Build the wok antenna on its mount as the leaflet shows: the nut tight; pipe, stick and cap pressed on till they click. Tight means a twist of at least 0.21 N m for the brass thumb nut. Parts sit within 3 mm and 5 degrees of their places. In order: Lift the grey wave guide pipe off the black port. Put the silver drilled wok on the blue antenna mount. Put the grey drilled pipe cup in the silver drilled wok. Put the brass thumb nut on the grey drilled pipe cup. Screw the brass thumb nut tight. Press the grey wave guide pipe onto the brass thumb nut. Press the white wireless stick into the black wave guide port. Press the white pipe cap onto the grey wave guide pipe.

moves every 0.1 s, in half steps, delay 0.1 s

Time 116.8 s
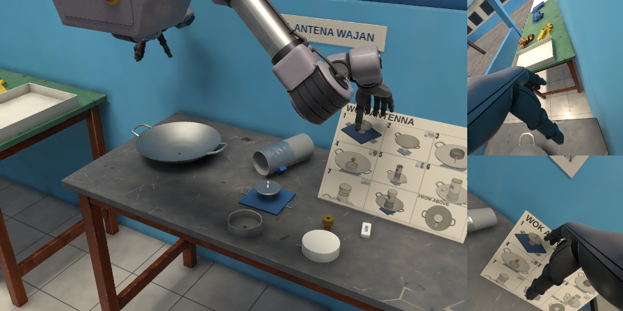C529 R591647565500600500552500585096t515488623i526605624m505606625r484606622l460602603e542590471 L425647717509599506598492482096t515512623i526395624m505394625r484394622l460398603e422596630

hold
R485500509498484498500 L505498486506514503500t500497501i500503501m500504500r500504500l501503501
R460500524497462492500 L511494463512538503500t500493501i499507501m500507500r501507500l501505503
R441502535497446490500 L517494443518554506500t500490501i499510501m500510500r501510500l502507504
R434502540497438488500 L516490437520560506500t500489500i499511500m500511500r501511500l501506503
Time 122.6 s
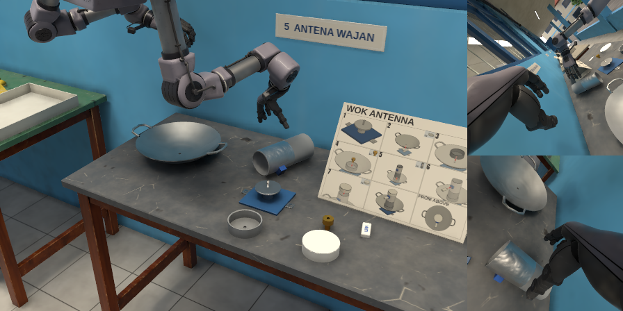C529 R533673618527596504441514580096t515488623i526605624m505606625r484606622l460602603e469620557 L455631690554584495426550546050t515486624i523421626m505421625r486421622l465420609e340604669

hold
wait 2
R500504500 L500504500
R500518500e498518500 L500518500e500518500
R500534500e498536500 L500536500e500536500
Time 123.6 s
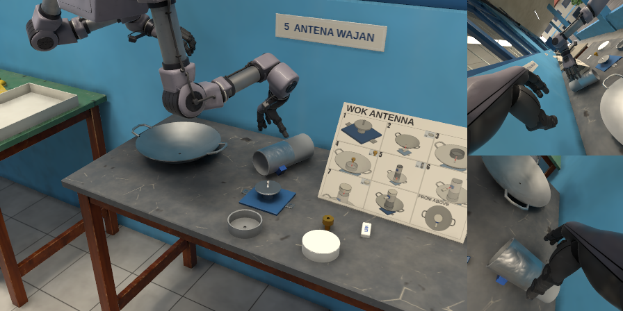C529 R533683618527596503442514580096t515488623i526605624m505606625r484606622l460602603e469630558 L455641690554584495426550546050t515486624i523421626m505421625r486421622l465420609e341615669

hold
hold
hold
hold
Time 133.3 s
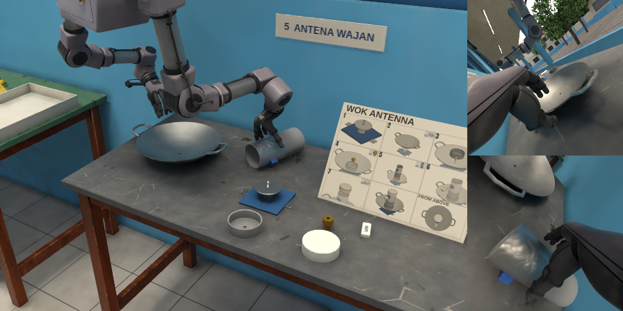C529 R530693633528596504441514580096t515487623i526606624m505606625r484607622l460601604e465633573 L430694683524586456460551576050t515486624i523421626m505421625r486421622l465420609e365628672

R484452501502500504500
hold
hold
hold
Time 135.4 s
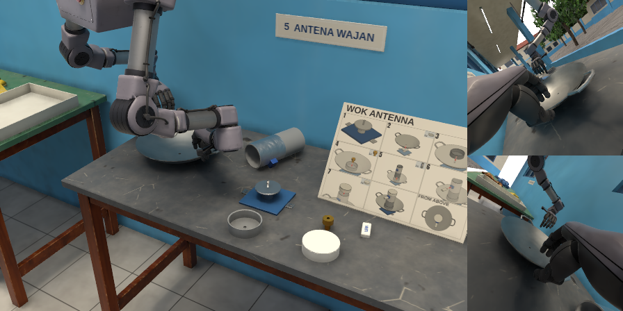C529 R472693606478587544460451577031t515522625i522568626m505568625r487568622l467569610e442622524 L430694683523587456460550576027t515474624i522433625m505432626r487432622l467431610e365628672

R498502500500500502500t500502500i500500499m500500501
Rt500502500i500501500m500499500
R500500500t501511497i500496499m500498499
Rt500498501i500503501m500502500
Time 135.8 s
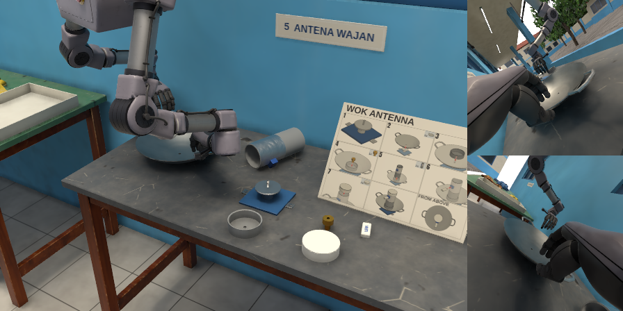C529 R471694606477587544460450577023t515528624i522565624m505566625r487568622l467569610e442623524 L430694683523587456460550576027t515474624i522433625m505432626r487432622l467431610e365628672

hold
Rm500503501
R500504502 L502504496
R490524519 L510522481
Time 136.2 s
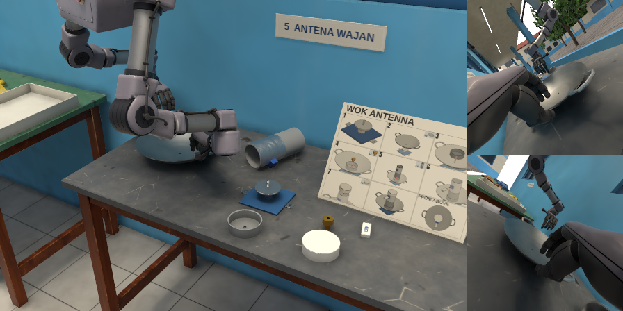C529 R471694606477587544460450577025t515527624i522567625m505567625r487568622l467569610e442623524 L430694683523587456460550576027t515474624i522433625m505432626r487432622l467431610e365628672

R481544534 L519542466
R481544536 L519544466
R485532527 L517534473
R490522517 L510522483502500500500
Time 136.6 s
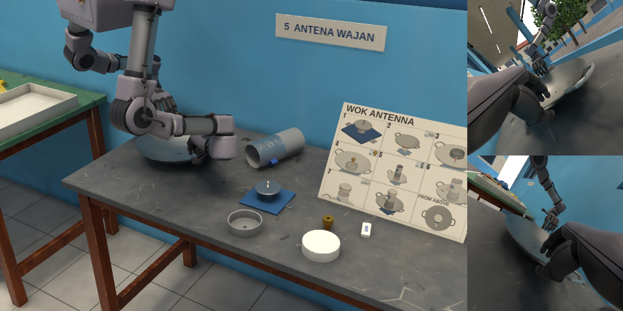C529 R468701612477587544460450577026t515526624i522567625m505567625r487568622l467569610e439626534 L433701677523586455460550576027t515474624i522433625m505432626r487432622l467431610e372630667

R493516513 L505514486
L503508494
hold
hold
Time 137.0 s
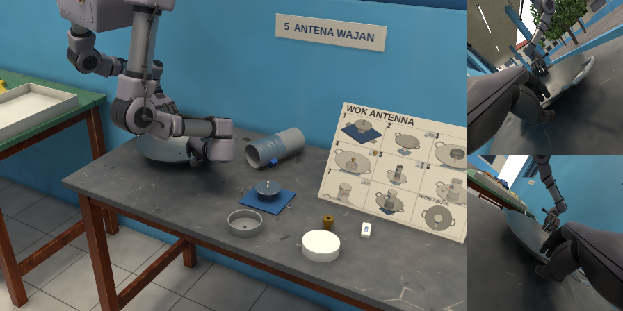C529 R467704614477587544460450577026t515526624i522567625m505567625r487568622l467569610e439627537 L434704675523587456459550577027t515474624i522433625m505432626r487432622l467431610e373631666

hold
Rt500503500i500499500m500498500r500498500l500498500 Lt500498500i500502500m500502500r500502500l500502500
Rt500506500i500496500m500495500r500495500l501495500 Lt500495500i500505500m500506500r500505500l501505500
Rl501495500 Lt500495500l501505500
Rt500505500i500496500m500495500r500495500l501495500 L500500500500502500500t500495500i499505500m500506500r500505500l501505500
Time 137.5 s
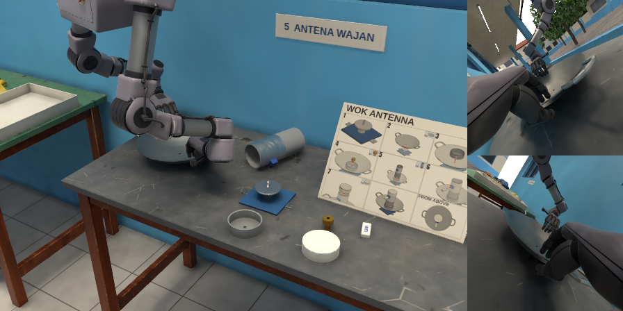C529 R467704614477587544460450577018t515531624i522565625m505563625r488564622l468565610e439627537 L435704675523587456460550577019t515470624i522436625m505437626r488436622l468435610e373631666

Rt500504500i500495500m500495500r500495500l501494500 Lt500496500i499505500m500506500r500505500l501506500
Rt500504500m500495500r500495500l501494500 Lt500496500i499505500m500506500r500505500l501506500
Rt500504500i500495500m500495500r500495500l501494500 Lt500495500i499506500m500506500r500505500l501506500
Rt500505500i500495500m500495500r500495500l501494500 Lt500495500i499506500m500501500r500505500l501506500
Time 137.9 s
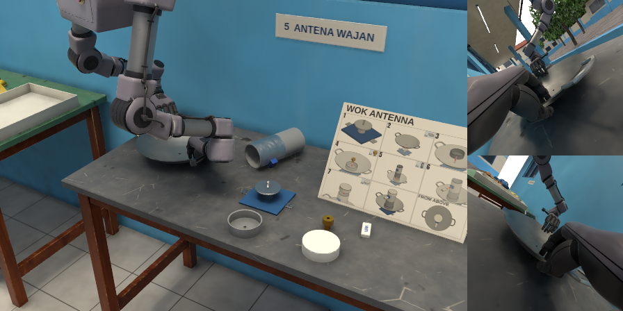C529 R467704614477587544460450577008t515536625i522560625m505558625r488558622l470558610e439627537 L435704675523587456460550577008t515465624i521442626m505442626r488441622l470442610e374631666

Rt500505500i500495500m500495500r500495500l501494500 Lt500495500i500503500m500500499r501506500l501506500
Rt500505500i500495500m500499500r500495500l500499499 Lt500495500i500500499m500500499r500500499
Rt500500499i500495500r500499500 Lt500495500i500500499r500500499l500502500
Rt501510496i500496498m500496498r500498499l501497499 L498502502500498500500t501492497i499508498m500503499r500503499l500503499
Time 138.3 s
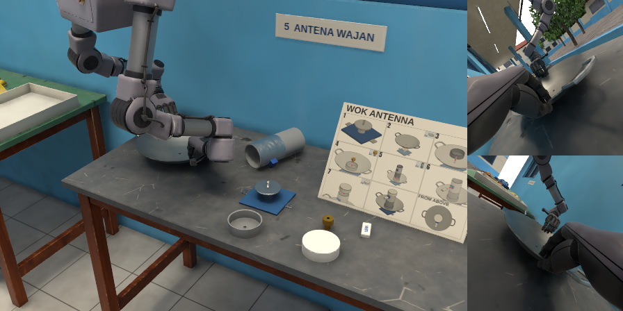C529 R467704614477587544460450577002t515538625i521554626m505556626r489555622l470557609e439627537 L435704675523587456460550577003t515460625i521443626m505443625r488442622l471446610e374631666

Rt503529487i499487494m500490496r500495498l500498499 Lt503474487i498519493m500508496r500504498l501504499
Rt507544474i498478488m500486493r501493497l500497499 Lt506459474i498527487m500513494r501507497l501506498
Rt508547468i498476486m500485491r501492496l500496499 Lt508456469i498529484m500514493r501508496
Rm500484491l500497499 Lt508456469r500506498
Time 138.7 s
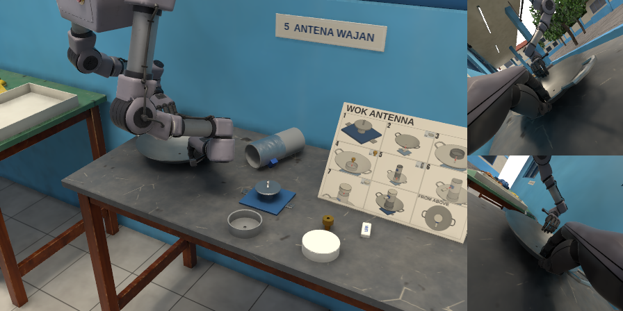C529 R467704614477586544460450576000t514541624i521553625m505555626r489555622l470556609e439627537 L435704675524586456460550577000t515458624i521446626m505445625r488444621l471447610e373631666

Rt509546469l500497499 Ll500505499
Rl500497499 L498500502502500502500l500504499
Rl500497499 Ll500505498
hold
hold
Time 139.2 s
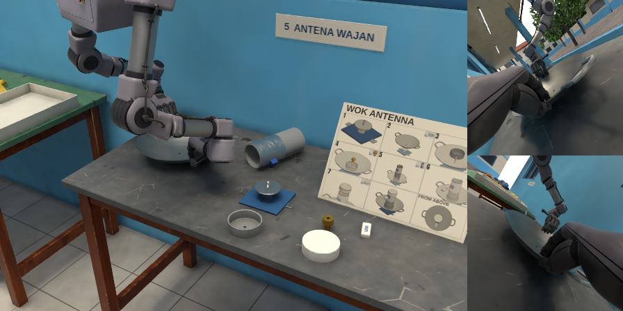C529 R467704614476586545460449576000t514541624i521553624m505555625r489554622l470556609e439627537 L435704675524586455461551577000t515458623i521446626m505445625r488444621l471447609e374631666

R500492500498500500500 L498492500502500500500l500504499
R500480500500500500500 L500480500500500500500l499503499
R500462500l499498500 L502462500
R500448500 L502448500t509456469l499502499
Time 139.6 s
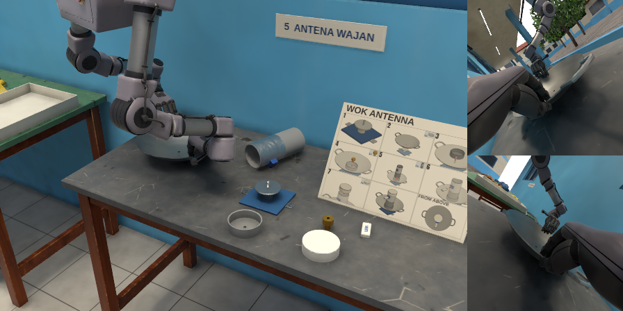C529 R466700614476586546459448575000t514541624i521553624m505554625r489554621l470555609e438627535 L435700675524586454461552576000t514458623i521446626m505445625r489445621l471448609e371631666

R500434500 L500434500l499502499
R500430500 L498428500l499502499
R502424500t510545469l499497499 L500424500i498529484l499501500
R500424500 L500426500l499501500
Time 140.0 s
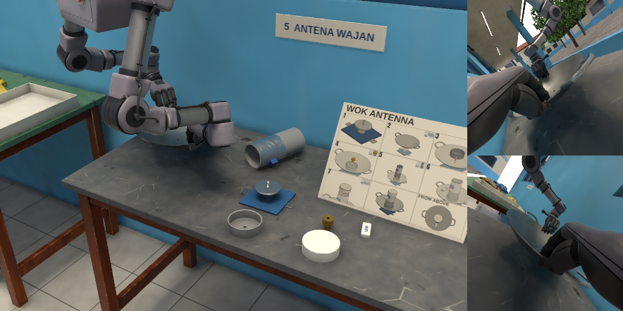C529 R467686614476586546459448575000t514541624i521553624m505554625r489554621l470555609e435623529 L435686675524586455461551577000t515458623i521446626m505445625r489445621l471448609e363629666

R500426500 L500426500l498501500
R500432502m500484491l499498500 L500430500l499502499
R500454502l499499500 L500454500l499502499
Rl499498500 Ll498501500
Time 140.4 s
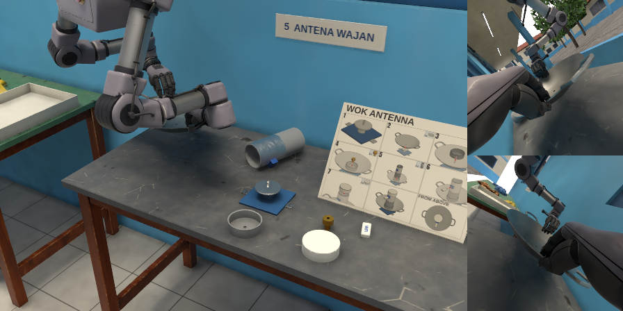C529 R466673614476586546459448575000t514541624i521553624m505554625r489554621l470555609e433621525 L435672675524586455461551577000t515458623i521446626m505445625r489445621l471448608e356625669

Rl499497499 Ll498500500
Rl499497499 Ll498501500
Rt510546469l499497499 Ll498501500
Rl499498500 Ll498501500 B498493496
